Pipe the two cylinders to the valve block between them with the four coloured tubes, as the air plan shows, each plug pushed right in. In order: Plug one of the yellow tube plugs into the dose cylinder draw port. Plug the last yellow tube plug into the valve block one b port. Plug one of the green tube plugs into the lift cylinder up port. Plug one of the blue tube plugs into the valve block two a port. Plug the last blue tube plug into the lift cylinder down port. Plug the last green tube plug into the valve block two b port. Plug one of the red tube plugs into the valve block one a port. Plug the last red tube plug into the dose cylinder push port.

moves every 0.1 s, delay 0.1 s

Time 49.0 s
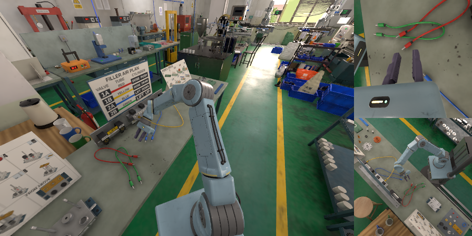C541 R442636354456561434417500555026e521559348

R502503459499469500500
R503502459500469499500
R503502459500469500500
R503503460500469500500e477507497
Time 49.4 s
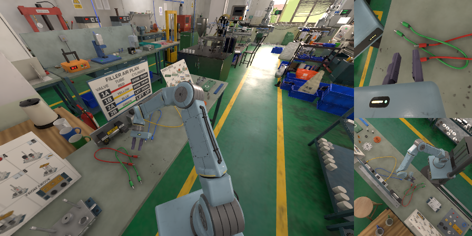C541 R444637336490560421401500512026e512561347

R504502460500469500500
R504503461500471500500
R504507464500473499500
R503513471500477499500
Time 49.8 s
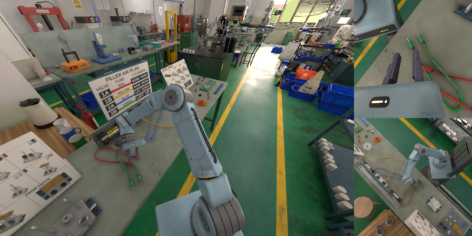C541 R445638319525560424405500468026e502563345

R502520482500485500500
R501524490500492500500
R500521497
R500514499
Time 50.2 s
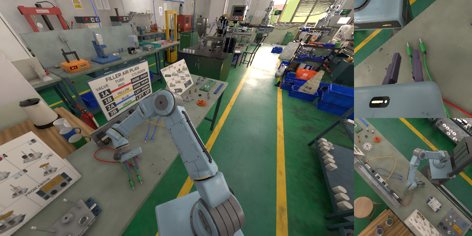C541 R446647311540560431413500450026e493567343

R500507500
R500503500
hold
hold
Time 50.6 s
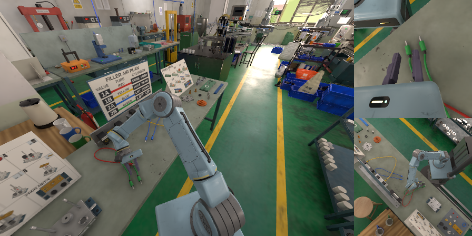C541 R446650311540560431413500450026e491569344

R505506497500496500500
R510512494500492500500
R511516493500491500500e494509503
R509518494500492501500
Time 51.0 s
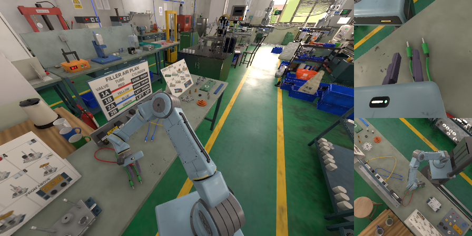C541 R449653310545560434417500444026e490570344

R506517496
R504514498500499500500
R502509500
R501506500
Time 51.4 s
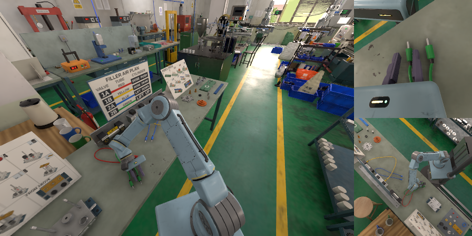C541 R451660308548560436420500440026e488575346

hold
R501502500500500500474
hold
hold
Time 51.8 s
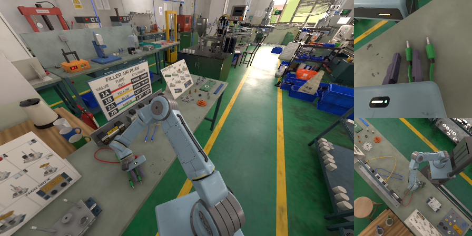C541 R451661308548560436420500440024e488575346

hold
hold
hold
hold
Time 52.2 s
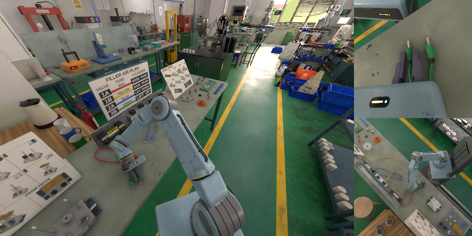C541 R451661308548560436420499440012e488575346

hold
R501494500
R501483500
R500469500501499500500
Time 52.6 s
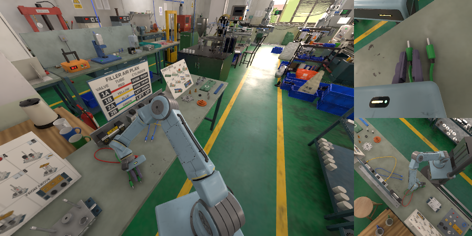C541 R452659308548560436420500440012e489575346

R499458502501497500500
R496453506501491500500e506477486
R493454511501485501500
R489458517501478502500
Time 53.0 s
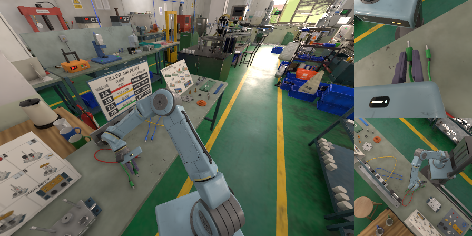C541 R450640310553562442426500432012e492564340

R487467521502473502500
R485481524502471502500
R485493525502471503500
R485499526502470503500
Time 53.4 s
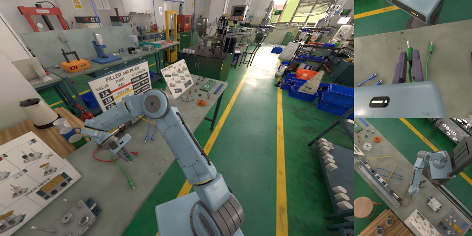C541 R445628320568565467457500410012e486561333

R486501525501469503500
R486502525501469503500
R487502525501470503500
R487502525500470502500
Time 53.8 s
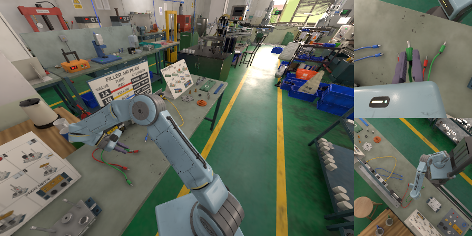C541 R439629331572569501501500400012e478561326

R488502524500470502500e498498495
R488502524500470502500e502497499
R489501524500469502500e505495500
R489502523500470501500e508494502
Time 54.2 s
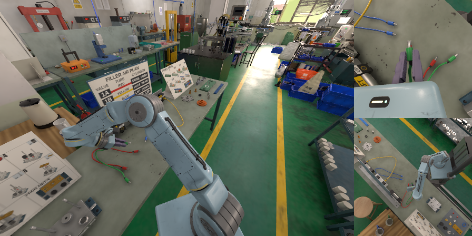C541 R434629340565571527539500408012e476559323

R490502523500470501500
R490502523500470500500
R491501521500470500500
R492502521500469500500e519493509
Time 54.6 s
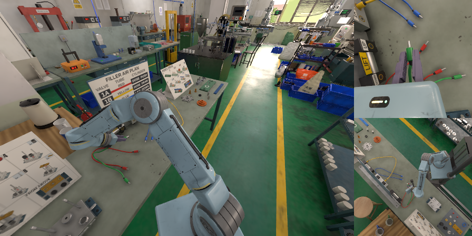C541 R430630351543572555579500439012e480557324

R494502521501470500500e521494512
R493501520501470500500e522494512
R493501519502470500500e524494512
R495502519502470500500
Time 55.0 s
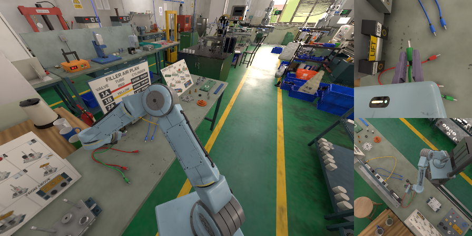C541 R426630360514571569598500480012e489553328

R495502518502471500500
R495501518503470500500
R496502517503471501500e531500517
R497502517503471501500e534503520
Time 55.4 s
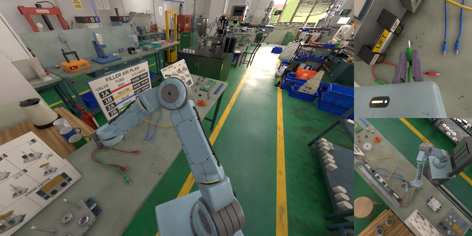C541 R424631368483567572597500524012e500551333

R497502517503470502500e535506521
R496504516503470502500e535510522
R496507516502471502500
R494514516502473503500
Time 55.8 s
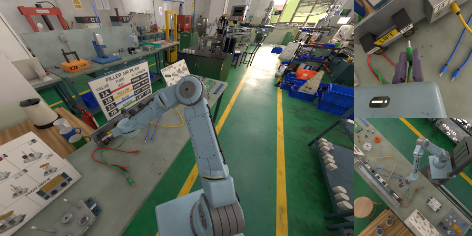C541 R423632375451564560577499563012e514554342

R493522516502477503500
R492529514501485502500
R492532510500491501500
R493526506500496501500
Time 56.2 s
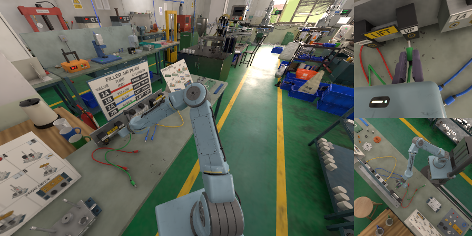C541 R419642382434560545556500583012e522565353

R496517503
R498509501
R499505501
hold
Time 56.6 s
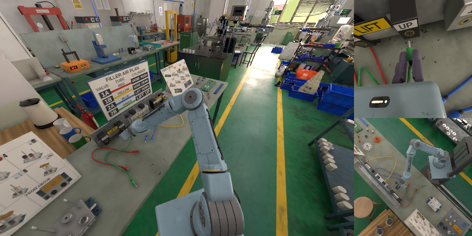C541 R418649383433560543554500584012e521574358

hold
hold
R499500501
R498500503
R497500504
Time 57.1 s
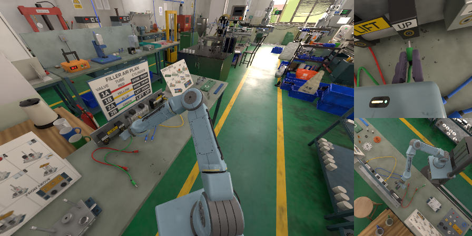C541 R418649383433560544554500584012e521574358

R497499505
R496499505e499504502
R496499503e498504502
R496500503e497502500
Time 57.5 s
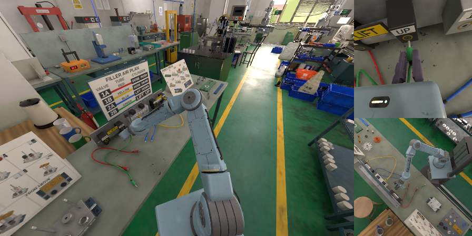C541 R416649385433560543554500584012e520575358

R495500503
R495500503
R494500504
R494501505
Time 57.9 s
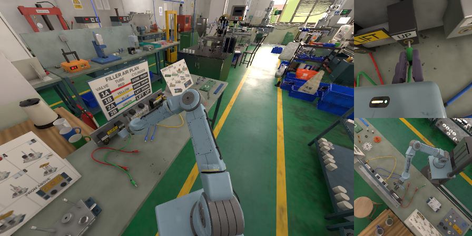C541 R414649386433560543554500584012e518575358

R495501504
R494501504
R494501505
R493501506
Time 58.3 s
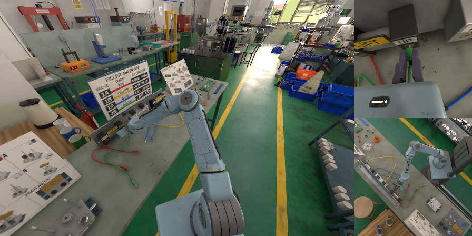C541 R412649387433560543554500584012e516575358

R491501507
R492501506
hold
R493501505
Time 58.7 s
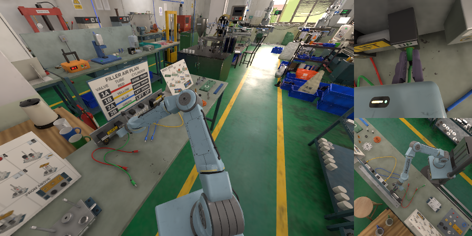C541 R411649388433561543554500584012e514575357

hold
hold
R497501503
R501501500
R502501499
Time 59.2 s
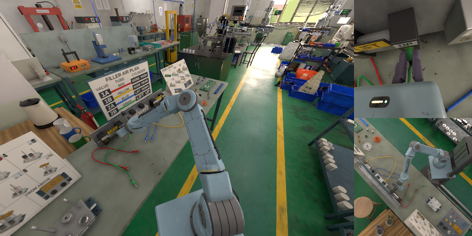C541 R412649388433561543554500584012e515575357

hold
hold
R500500500500500500500
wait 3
R500500500500500500514
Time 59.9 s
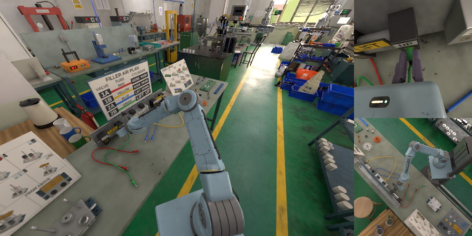C541 R412649388433560544554500584012e516575358

hold
hold
hold
R502497499
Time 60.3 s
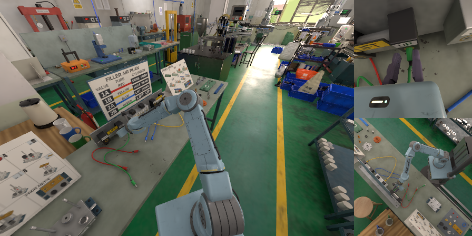C541 R412649388433560544554500584026e516575357

R506491497
R511483495
R516472492500499500500
R517469490500496499500
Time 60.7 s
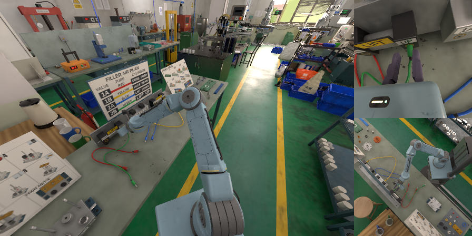C541 R415643386433560543554500584026e518572356

R515476491499490499500
R512487494499484499500
R510497497499481499500
R509501500499479499500
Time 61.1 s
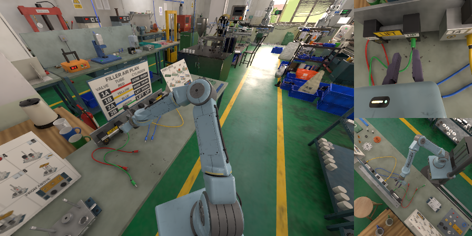C541 R421634383427561531538500592026e526560349

R508502501499478499500
R509501500500476499500
R510501499500474498500
R511502500500473498500
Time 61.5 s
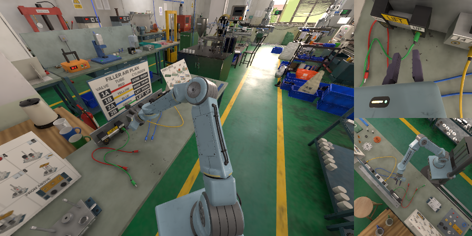C541 R425635383422562504505500600026e524556346

R512502499500471498500
R513503499500470498500
R512503499500471498500
R512503500501470498500
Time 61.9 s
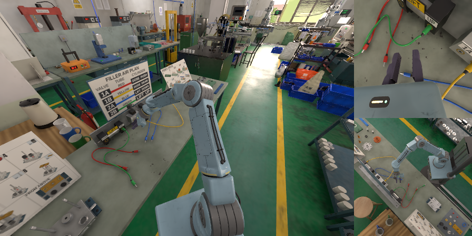C541 R431635382429565471462500593026e521561349

R513503500501470498500
R512503499501470498500
R512503498501470499500
R512503498501470499500
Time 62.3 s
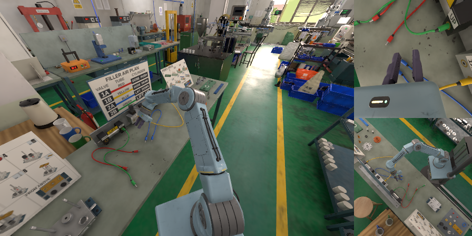C541 R436636382450567445426500567026e517571355

R513503499501470499500
R512504499501471499500
R511508499501474499500
R509514498501478500500e486522504
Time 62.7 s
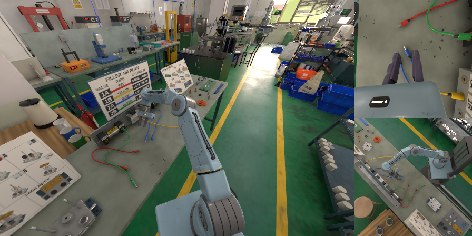C541 R442638381479569430404500529026e509582359

R505521499501486500500e491520505
R502525500501493500500
R500521499500497500500
R500514499
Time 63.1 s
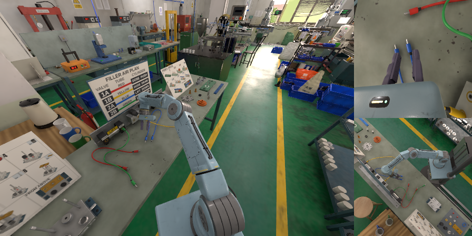C541 R444647381492570429401500510026e504590360

R500508500
hold
hold
R500500500
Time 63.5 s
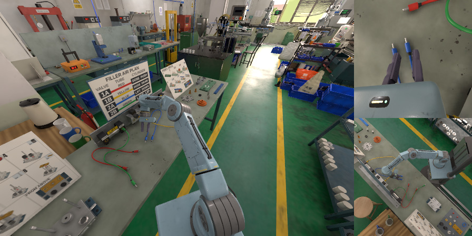C541 R445650381493569428401500510026e504592361

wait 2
R502506494500497500500
R503513488500494500500
R504517487500493500500e495496497
R503518489500494500500e493498497
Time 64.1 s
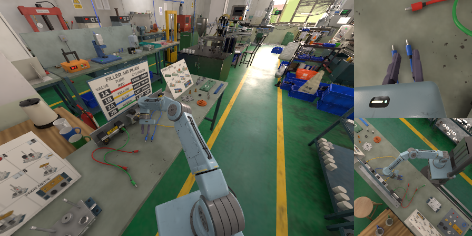C541 R445653377497569428400500504026e504592361

R502516493e496501499
R503515497500499500500e497502499
R502510498e496500499
R500505499e496499498
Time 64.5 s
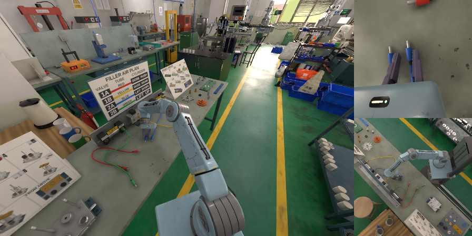C541 R447660375500569428400500500026e502591360

R500502500
hold
hold
R500501500500500500474
hold
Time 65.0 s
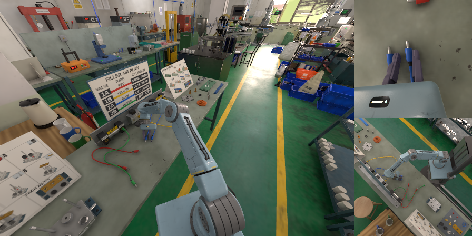C541 R447661374500569428400500500026e501591360

hold
hold
hold
hold
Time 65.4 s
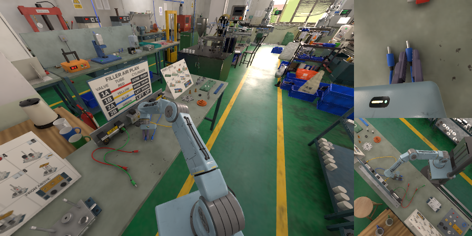C541 R447661374500569428400500500012e501591360

hold
hold
R500492500
R500482500
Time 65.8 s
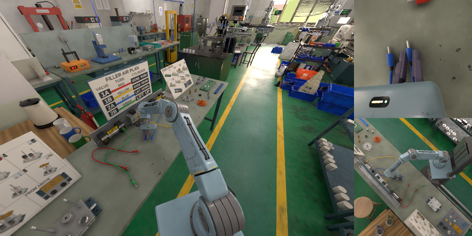C541 R447661374500569428400500500012e501591360

R500468500500501500500
R500459502500503500500
R499454506500508500500
R498457511500514500500
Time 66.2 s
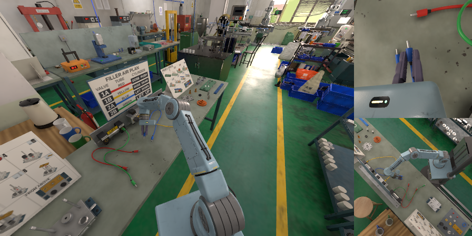C541 R447648375499570428400500502012e502584357

R497468518500521500500
R496480522500526500500
R497491524499529500500e520492502
R497498524500530500500e521491502
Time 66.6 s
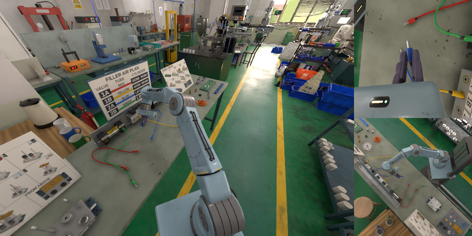C541 R445634382478570432405500531012e507577356

R498502524500530500500
R498503524500530500500
R499502523501529500500
R500502523501529500500
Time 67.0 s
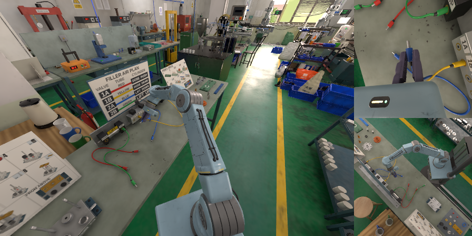C541 R444634393450569448428501570012e515573356

R501503523501529500500
R502503523501530500500
R502502521500530500500
R503502521500530500500
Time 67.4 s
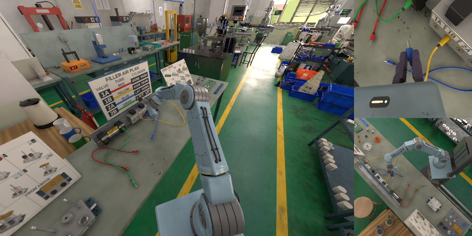C541 R444635403432569475465500594012e519565352

R503503521501530500500
R503503520501530499500
R504503519500529499500
R504504519500529500500
